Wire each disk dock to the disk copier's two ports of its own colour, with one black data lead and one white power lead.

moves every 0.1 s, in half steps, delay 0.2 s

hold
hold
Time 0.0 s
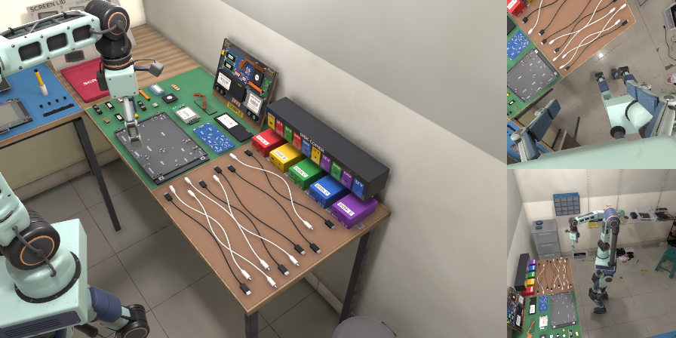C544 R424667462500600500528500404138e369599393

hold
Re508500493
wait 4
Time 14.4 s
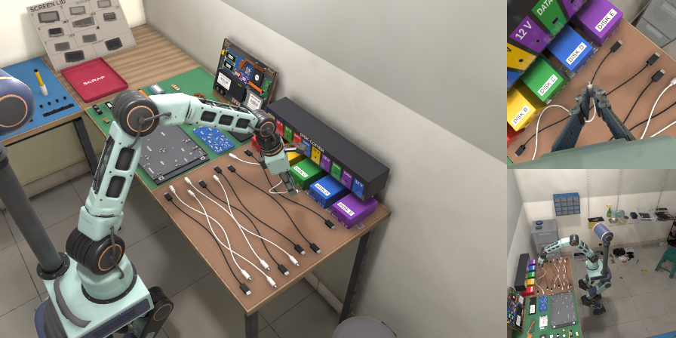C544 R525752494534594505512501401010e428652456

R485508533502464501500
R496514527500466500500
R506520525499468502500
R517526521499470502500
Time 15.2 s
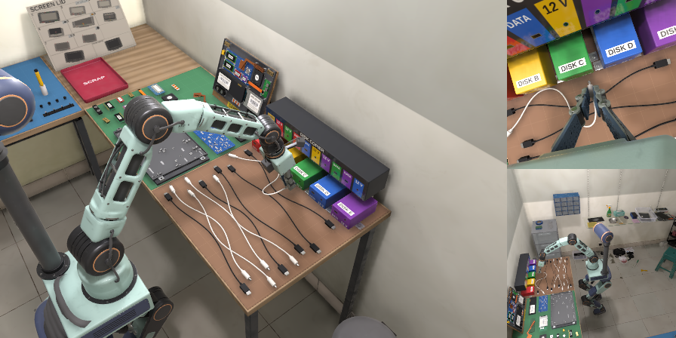C544 R525759506527594521559501419010e438655453

hold
hold
hold
hold
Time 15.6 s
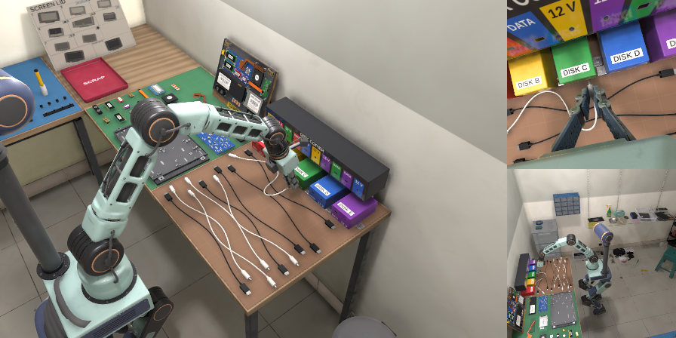C544 R527760507527594522561501421010e440656453

R502502501
R504502502
R508500506
R511500510
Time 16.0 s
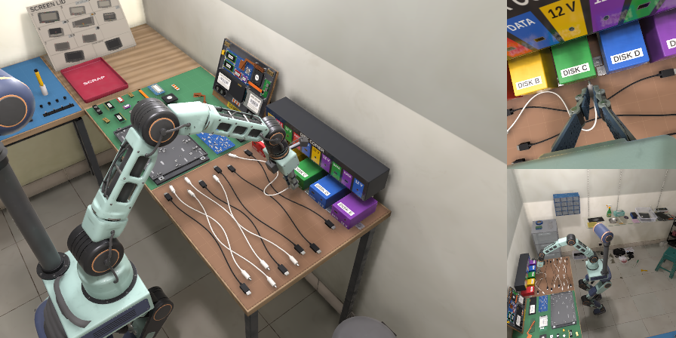C544 R527760507527594522561501420010e440656453

R513502510
R516500512
R524498516
R528500520
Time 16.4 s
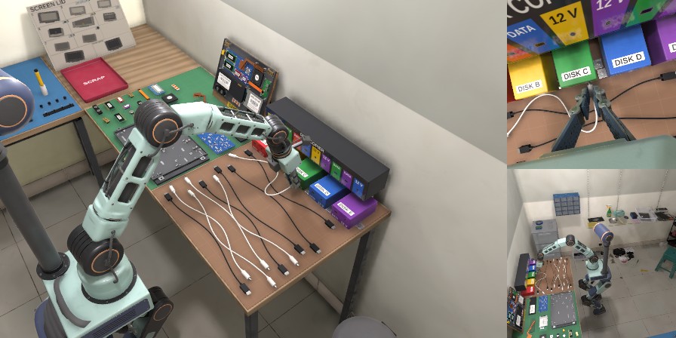C544 R528760509526594521561501421010e441657454

R523500517
hold
hold
R507498503503500495500e489496504
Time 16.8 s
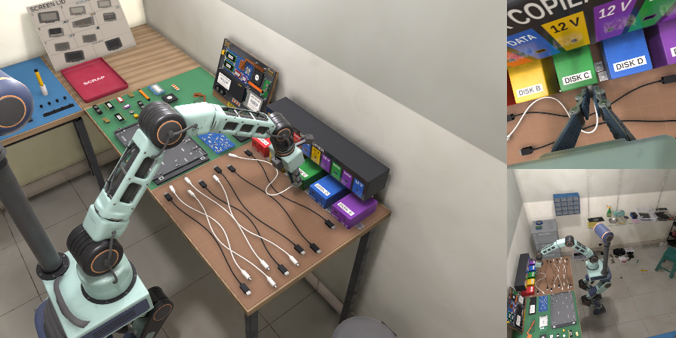C544 R530760510525595520561501420010e443660456

R499498497
R497498496
hold
hold
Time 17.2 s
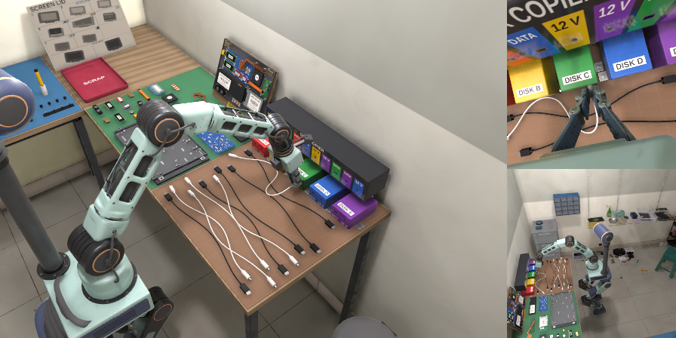C544 R530760510527594521561501420010e442659456

R501498498500500500511
hold
R500498500
hold
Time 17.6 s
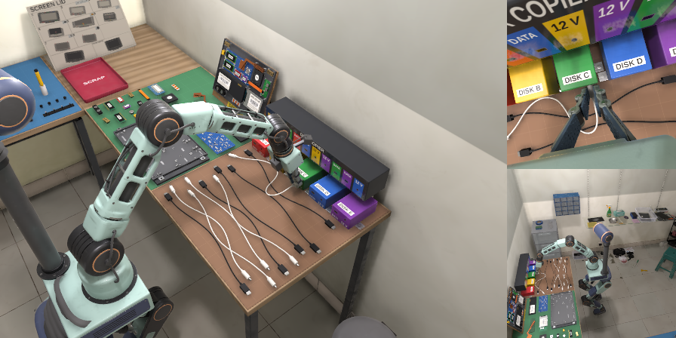C544 R530760510527594521561501420016e441659456

hold
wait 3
R497488496500498500500
R492472494501494498500
R487462494501484498500
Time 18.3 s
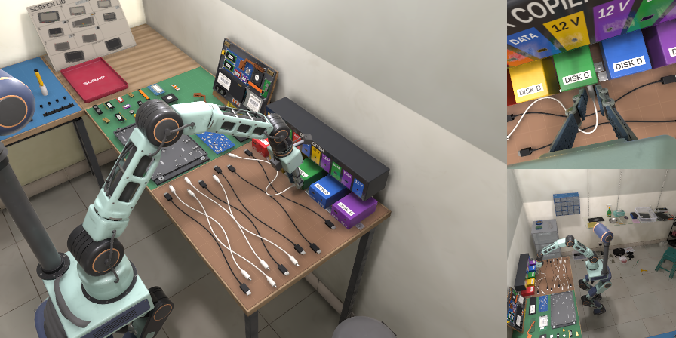C544 R530760510527594521561501421021e441658455

R484464497500472500500
R479474508500466500500
R474486519500464500500
R468496527499464502500
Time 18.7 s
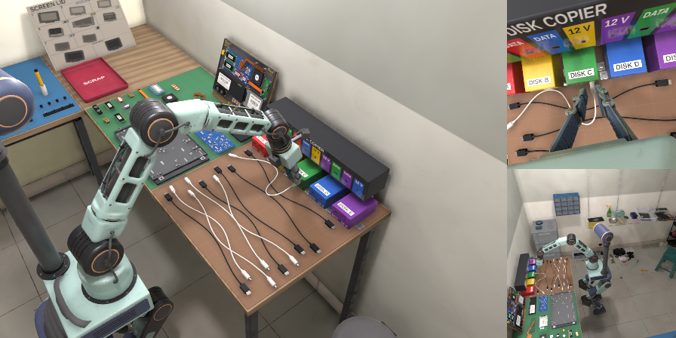C544 R527752509524594525572500431021e439654450

R466500530499464502500
R466500530502464501500
R466500530502464501500
R466500530500464500500
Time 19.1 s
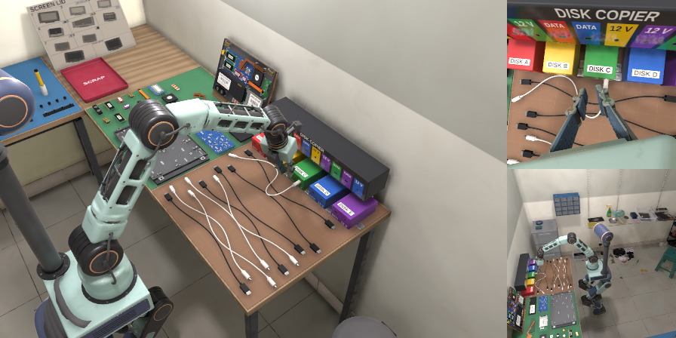C544 R520751515516594530588500453021e441654448

R465502532500462500500
R466502530500464500500
R466500530499464502500
R466498530500464500500
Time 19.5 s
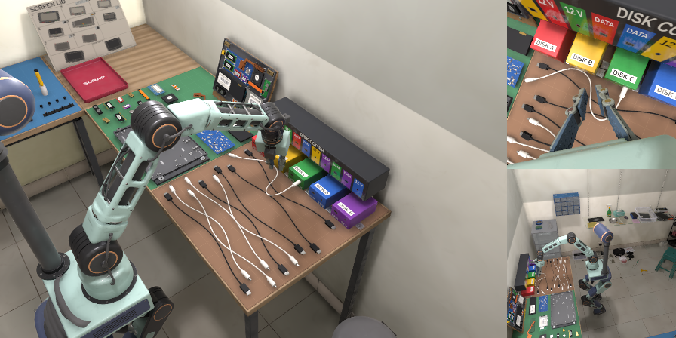C544 R513751521508594534597500476021e442655448

R466500530500462500500
R464500530502464501500
R466500530502464501500
R466500530500464500500
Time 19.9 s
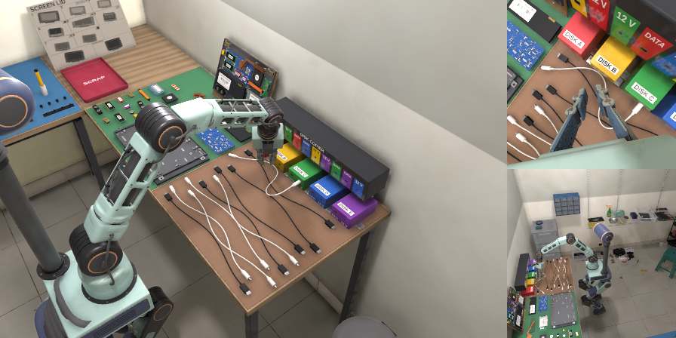C544 R505751528498594534600500507021e445657449

R464502530499464502500
R464500530500464500500
R466500530500464500500
R465500532500462500500
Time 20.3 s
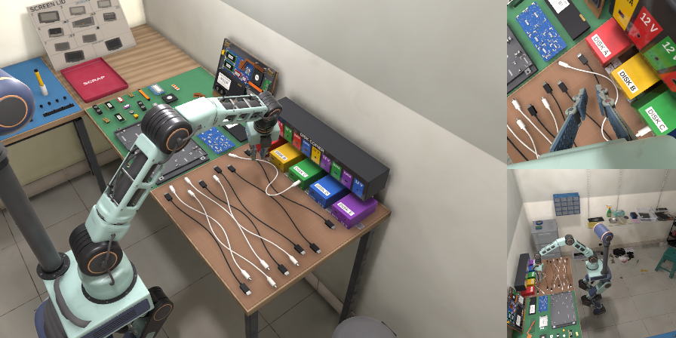C544 R498751534489594533595500531021e447660451

R466502530500462500500
R466500530500464500500
R466500530500464500500
R466500530502464501500
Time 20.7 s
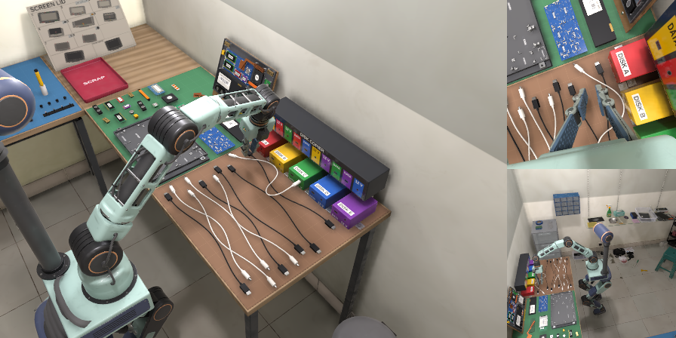C544 R490751541481594528583500556021e449664456

R468502527502464501500
R468508527500464500500
R471516524500464500500
R475520521500466500500
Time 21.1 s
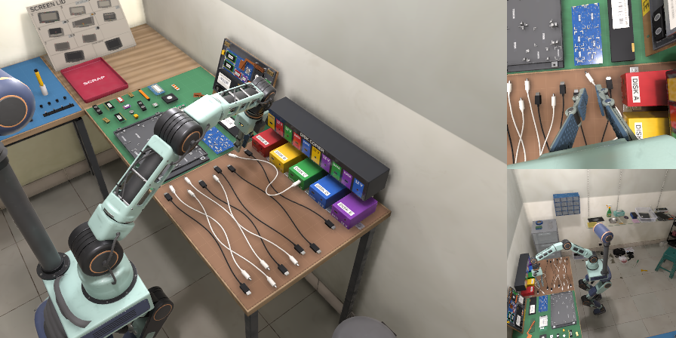C544 R482752548473594521561500579021e451672463

R479524517500468500500
R485522513500476500500
R492516507500484500500
R496506503
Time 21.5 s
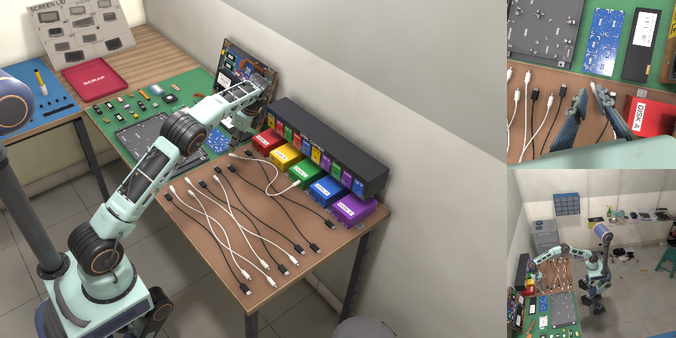C544 R477756552469594513540500592021e452679470

hold
hold
R500510500
R500520500
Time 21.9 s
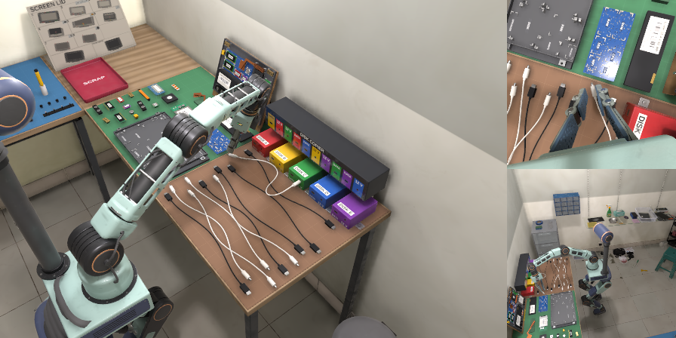C544 R476758553468594512535500594021e452680470

R502530501500502500500
R504534502
R504532500500502500500
R503524499500502500500
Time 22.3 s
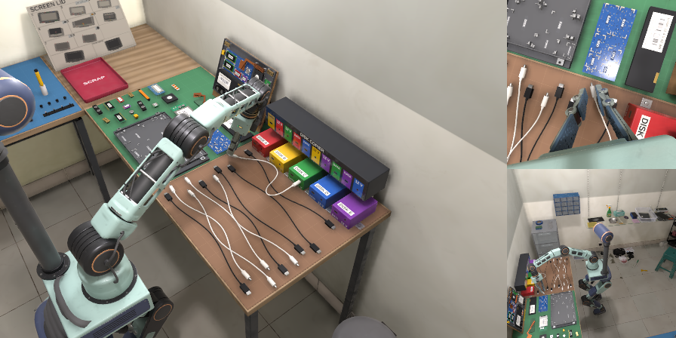C544 R476762553468594512536500593021e453682471

R500514500
R500504500
hold
R500502500500502500479
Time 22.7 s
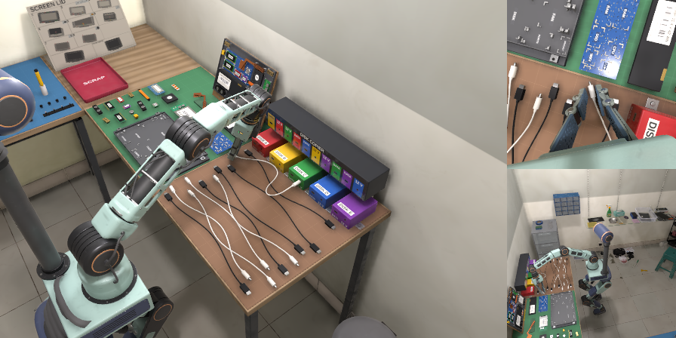C544 R477767553468594513537500593021e454682471

hold
R500500500500500500500
hold
hold
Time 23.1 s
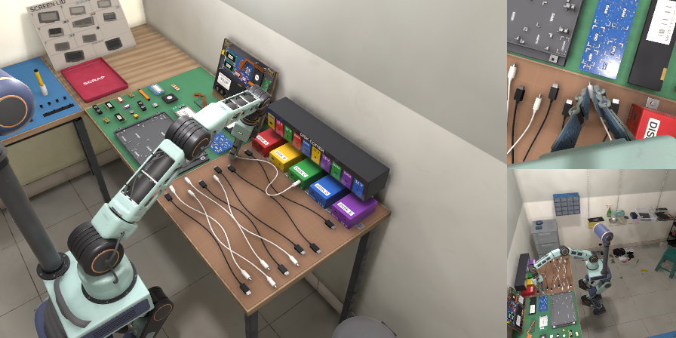C544 R477767553468594513538500593011e454682471

hold
hold
hold
R502486501500502500500
R504472500500506500500
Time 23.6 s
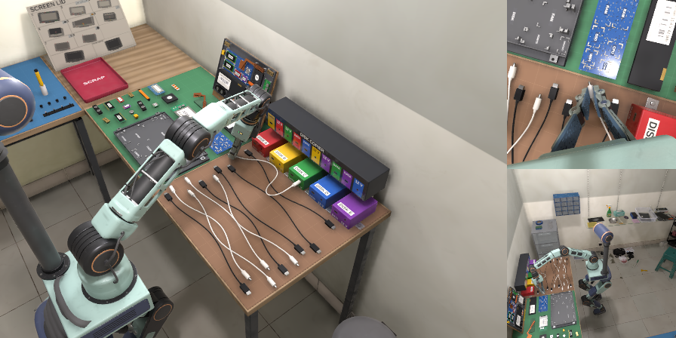C544 R477767553468594513537500593010e454682471

R510468498500518500500
R512470497500530500500
R515470496500536500500
R517470497500538500500
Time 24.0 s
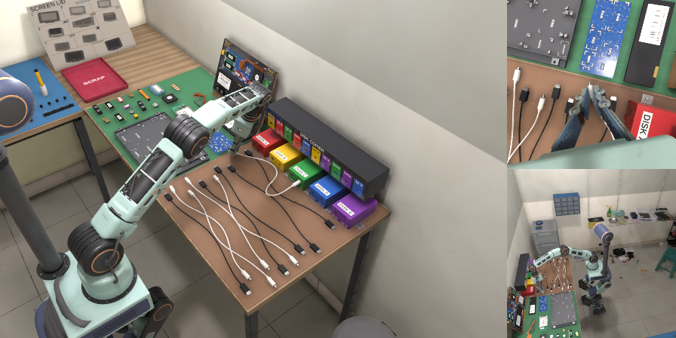C544 R478761553470594516546500589010e453678468

R517470497500538500500
R517470497500536500500
R517468497500536500500
R517470497500536500500
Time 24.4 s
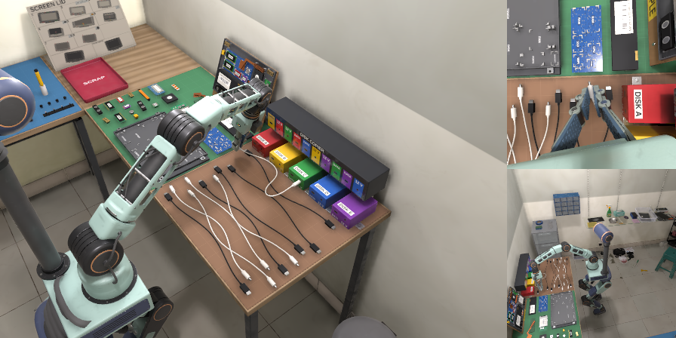C544 R482755552475594524569500572010e450671463

R518470495500538500500
R520472494500538500500
R520476490500538500500
R522480486500538500500
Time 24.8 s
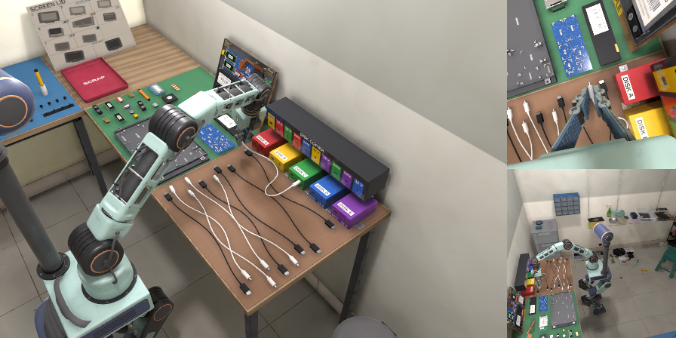C544 R485749551482594529585500553010e447666461

R523482484500536500500
R526482483500536500500
R526484483500538500500
R526484481500538500500
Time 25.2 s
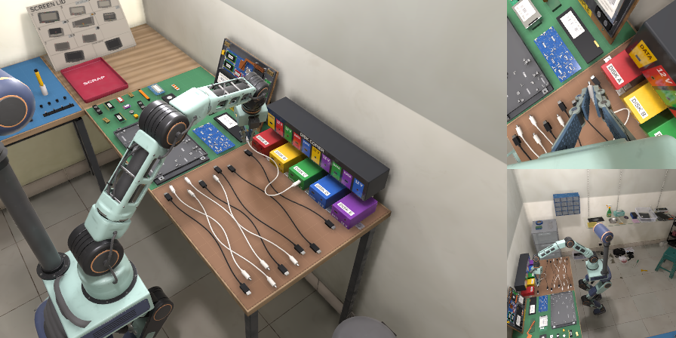C544 R490744548491594534596500526010e443661457

R525486481498536499500
R526484481498538499500
R526484481500538500500
R525484481500536500500
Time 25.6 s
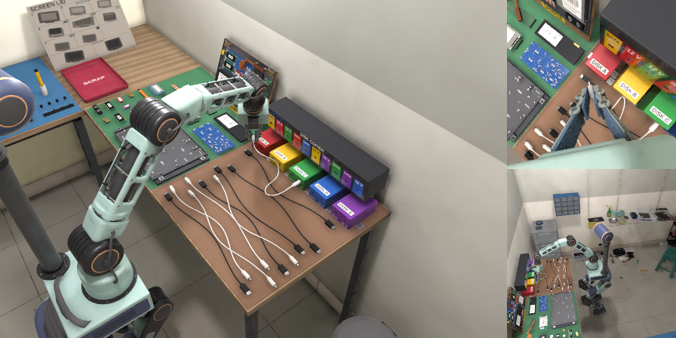C544 R496741544500594535600500498010e439657455

R526484481500538500500
R526484481500538500500
R526488483500538500500
R526490488498536499500
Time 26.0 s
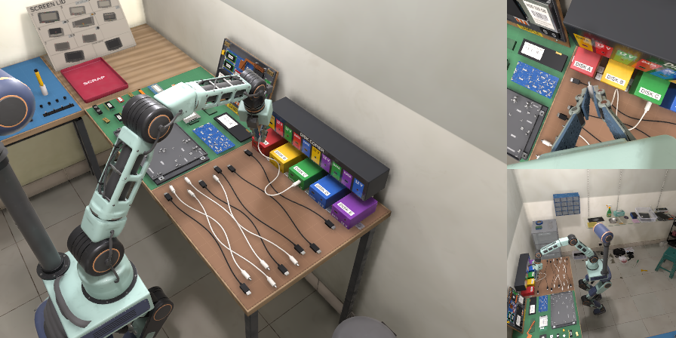C544 R502737540511594533594501466010e434654454

R527496495498534499500e488504521
R528504502500534500500
R528510511500532500500
R528516515501530498500
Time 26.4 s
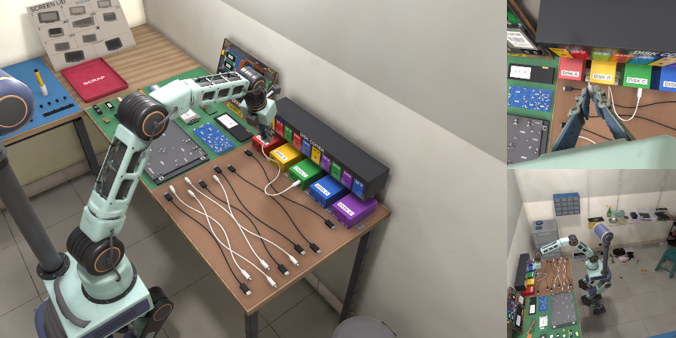C544 R508735538519594528582501442010e432654458

R528518520501528498500
R528518520500526500500
R526514519500520500500
R522508515500512500500
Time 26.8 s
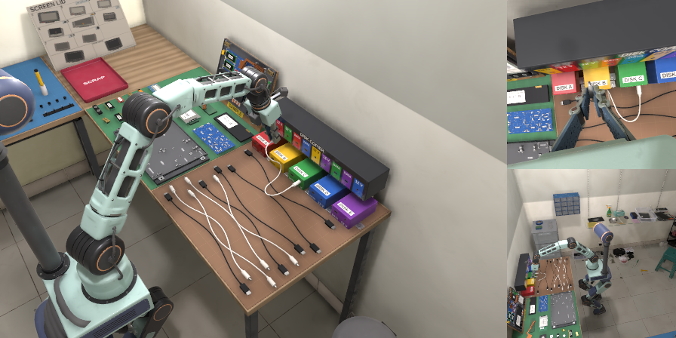C544 R513738541525594524569501427010e434658463

R512502508501506498500
hold
hold
hold
